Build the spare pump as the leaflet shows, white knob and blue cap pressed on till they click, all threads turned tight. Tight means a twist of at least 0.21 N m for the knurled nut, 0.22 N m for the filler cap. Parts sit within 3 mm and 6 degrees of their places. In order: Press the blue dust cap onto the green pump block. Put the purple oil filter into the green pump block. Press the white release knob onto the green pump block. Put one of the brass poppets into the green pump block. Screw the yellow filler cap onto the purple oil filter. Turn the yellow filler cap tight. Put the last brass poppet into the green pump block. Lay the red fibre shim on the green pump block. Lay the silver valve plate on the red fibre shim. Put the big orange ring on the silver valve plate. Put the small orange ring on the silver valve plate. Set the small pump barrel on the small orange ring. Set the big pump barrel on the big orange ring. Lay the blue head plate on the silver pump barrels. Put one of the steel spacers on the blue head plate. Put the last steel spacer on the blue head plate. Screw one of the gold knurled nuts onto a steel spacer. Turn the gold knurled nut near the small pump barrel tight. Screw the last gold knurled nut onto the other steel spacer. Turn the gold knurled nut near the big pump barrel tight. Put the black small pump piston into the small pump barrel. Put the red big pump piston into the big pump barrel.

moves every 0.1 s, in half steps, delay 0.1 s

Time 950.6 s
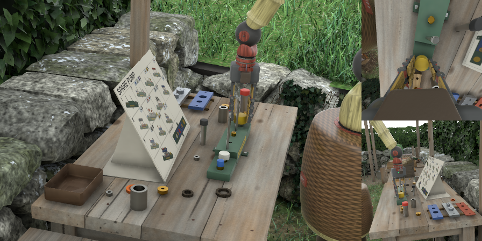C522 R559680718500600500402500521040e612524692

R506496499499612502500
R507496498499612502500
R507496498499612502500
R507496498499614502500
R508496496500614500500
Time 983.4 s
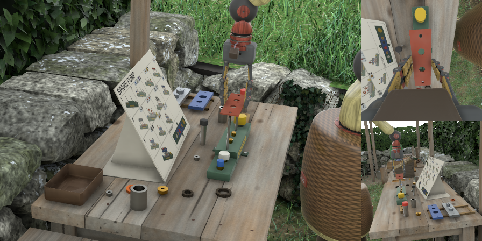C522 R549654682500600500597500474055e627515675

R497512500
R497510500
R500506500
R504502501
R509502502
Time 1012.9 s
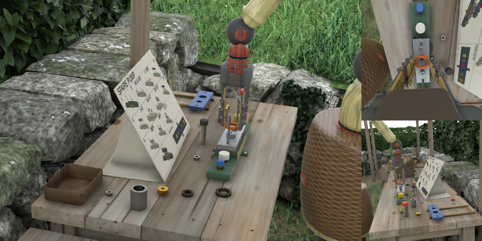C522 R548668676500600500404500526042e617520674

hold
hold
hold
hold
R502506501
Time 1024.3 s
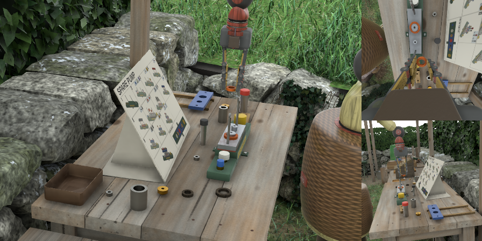C522 R549647699500600501403499523030e630514678

R512526453
R507540475
R503560490
R503574497
R502566501
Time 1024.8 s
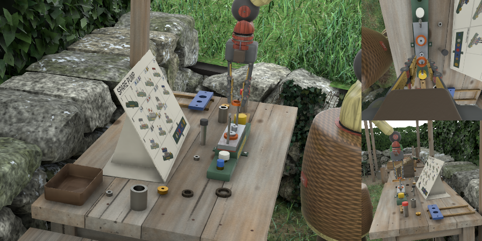C522 R552659690500600500403500526030e623517678

R502548501
R503522500
Re480500502
hold
hold
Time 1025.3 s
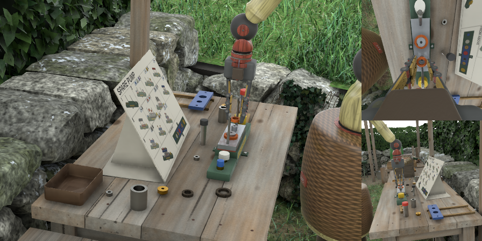C522 R552668690500600500403500526030e618518679

hold
R502498501
R500498503
R502500504
hold
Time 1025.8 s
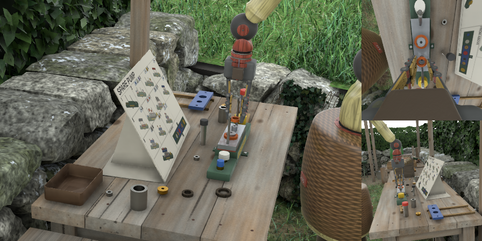C522 R552668690500600500403500525030e618518679

R502498501
hold
hold
R503504500
R503512500
R502518501
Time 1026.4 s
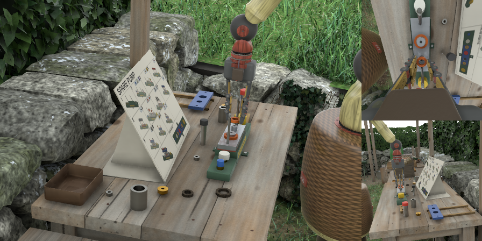C522 R552670690500600500403500526030e616519679

R502516501
R502514501
R503512500
R503514500
R502516501
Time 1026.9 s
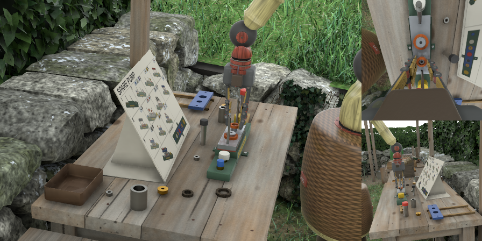C522 R552675690500600500403500526030e613521680

R502512501
R502506501
R502502501
hold
hold
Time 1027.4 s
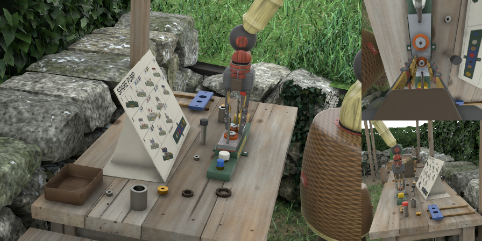C522 R552677690500600500403500526030e611522680

R503500500498502499515
hold
hold
hold
R502498501
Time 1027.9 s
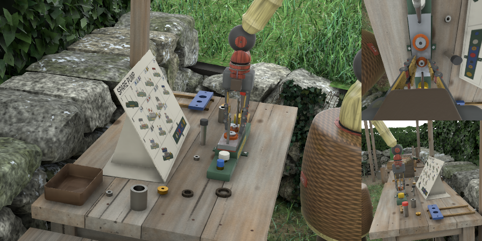C522 R552677690501600500404501526040e611522680

hold
hold
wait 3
R503468500
R503436500
R502408501
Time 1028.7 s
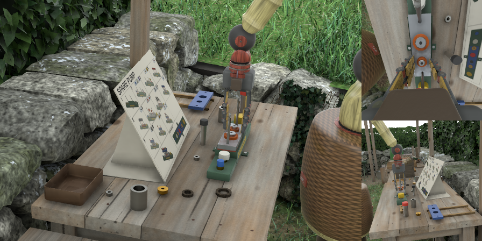C522 R551673690500600500404500526045e616519679

R504400501
R500408503
R500426510500500500507
R497446529
R496462553
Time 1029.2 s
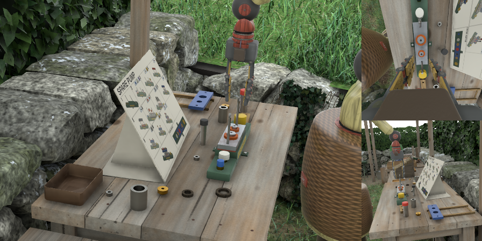C522 R552651692499600500404499526045e631513677

R496480576
R494496590
R493512595501500498500
R493522595
R494542590
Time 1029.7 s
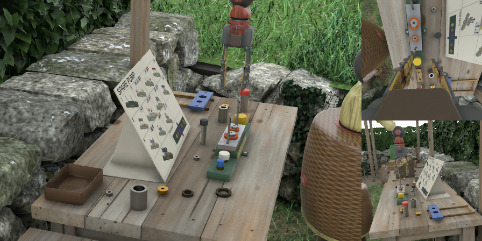C522 R549649713500600499404500526052e624515684

R496558584
R498568583
R495568583
R496568579
R495564570
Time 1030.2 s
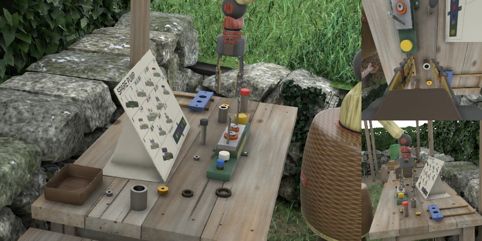C522 R547666736501600499404501526052e609524699

R497554549
R500542526
R502522507
hold
hold
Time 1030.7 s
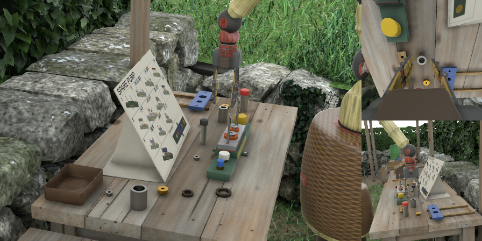C522 R546677746500600499404500526052e603529706

hold
hold
hold
hold
R503496497
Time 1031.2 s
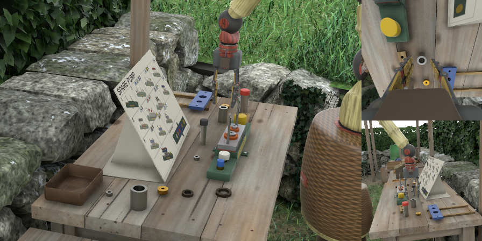C522 R546677746500600500404500526052e603529706

hold
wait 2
R501512498
R501528498
R501536498
R502532501
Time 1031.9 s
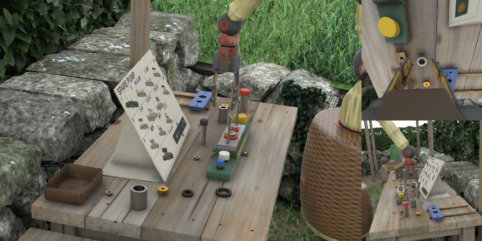C522 R546681746500600500404500526052e601532708

R503520500
R501510498
hold
hold
R501496498502498501460
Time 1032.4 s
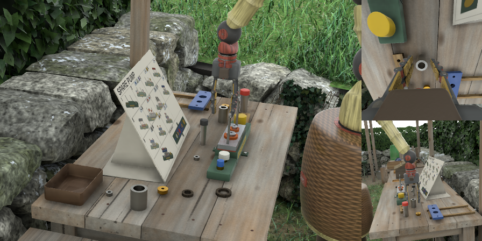C522 R546686746500600500404500526052e599534709

R503498500502498501460
R504498498500500500460
hold
R501496498500500500460
R501496498500500500460
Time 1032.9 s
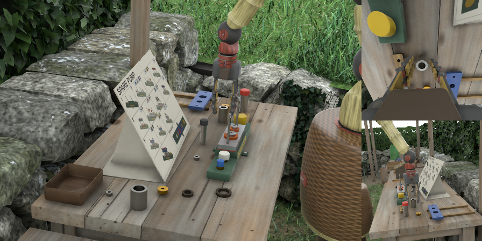C522 R546686746500600500403500526039e599534709

R501496498500500500466
hold
hold
hold
hold
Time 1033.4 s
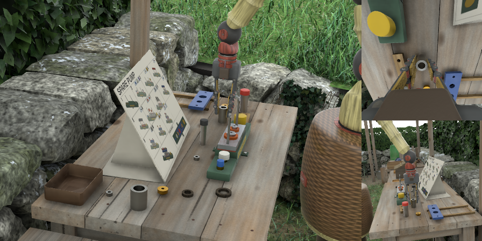C522 R546686746500600500403500526030e599534709

hold
R501472496
R503448490
R505430471
R507424449
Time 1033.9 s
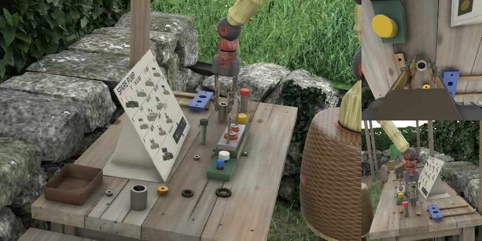C522 R546680745500600500403500526030e604529705

R507420437
R508418432
R508418432
R508418432
R505418433
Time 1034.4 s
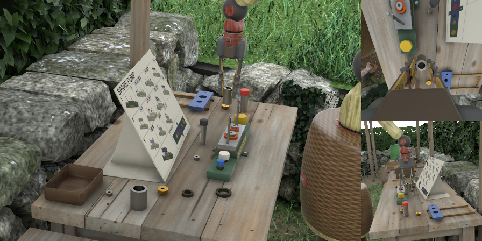C522 R548659728500600501403500526030e618518689

R507420431
R508432427
R509446422
R508464417
R508482414
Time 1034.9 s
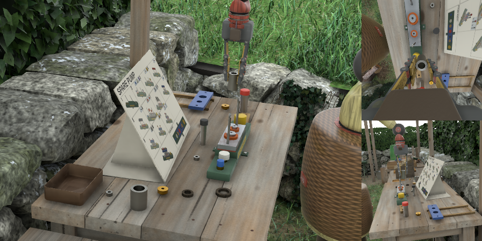C522 R550642708500600501403500526030e632512679

R508498419
R508510432
R506526454
R503540474
R502562491
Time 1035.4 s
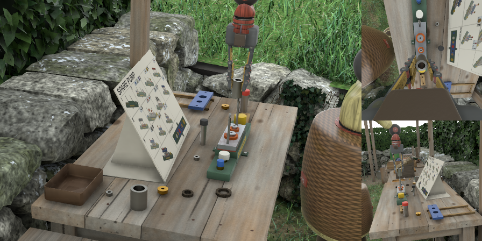C522 R552645691500600501403500526030e632513676

R501574498
R502566501
R502546501
R504522501
hold
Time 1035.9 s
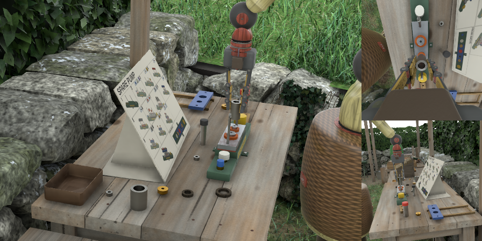C522 R551662690501600500403501526030e622517678

hold
hold
hold
hold
hold
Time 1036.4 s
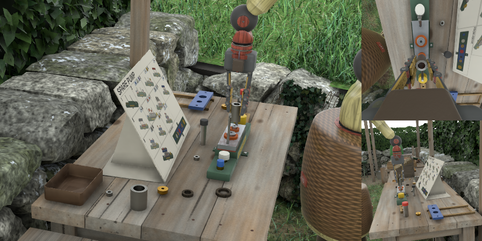C522 R552662690500600500403500526030e622517678

R502496501
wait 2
R502504501
R502512501
R502516501
R502516501
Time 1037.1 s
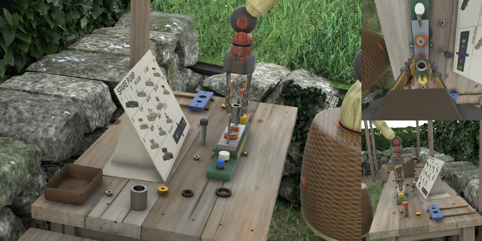C522 R551664690500600500403500526030e620517678

R503514500
R503510500
R502508501
R502506501499500502500
hold
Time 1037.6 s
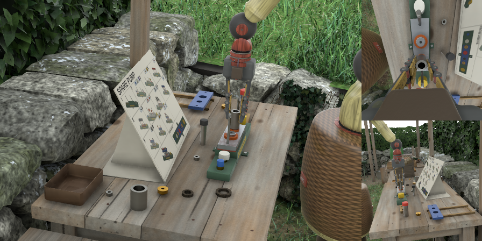C522 R551668690500600500403500526030e617519679

hold
R503500500500500500515
hold
hold
hold
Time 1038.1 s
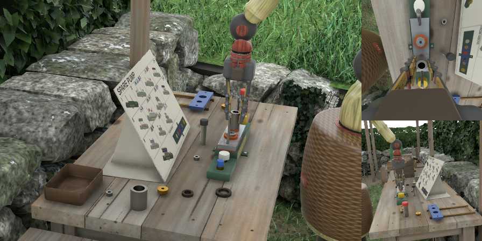C522 R551669690500600500403500526035e617519679

hold
R502496501
hold
hold
hold
R503470500
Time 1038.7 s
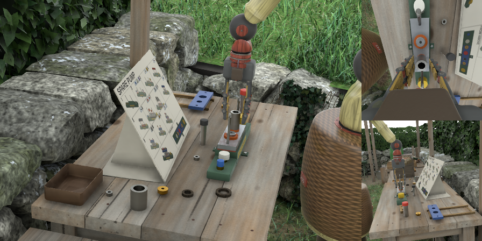C522 R551669690500600500403500526045e617519679

R503442500500500500519
R498424493
R491424482
R475438464
R462458449
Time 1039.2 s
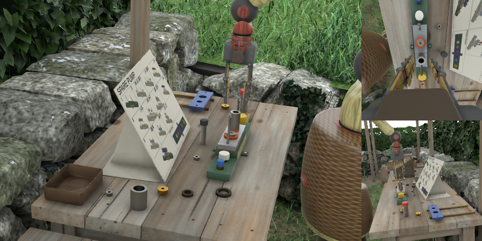C522 R549652686500600500403500526047e627514676

R451472433
R445480422
R444486417
R444494417499500502500
R445504418
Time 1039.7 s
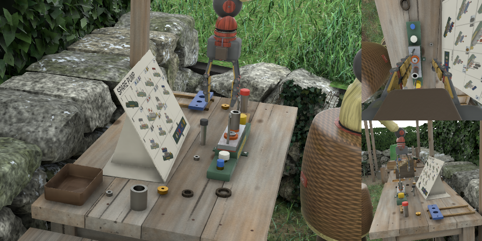C522 R534647665500600501403500526064e618516671

R444512419
R443520418
R441522417
R443524418
R443524418
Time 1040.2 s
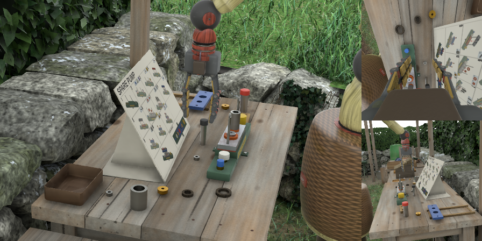C522 R518653642501600501403501526064e601523662

R443524418
R443524418
R443524418
R443524418
R443528418
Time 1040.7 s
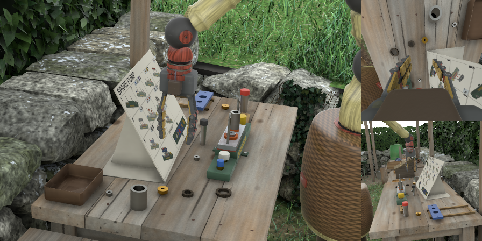C522 R502660619501600501403501526064e585534650

R445532422
R445534422
R446536423
R450536432
R458532443
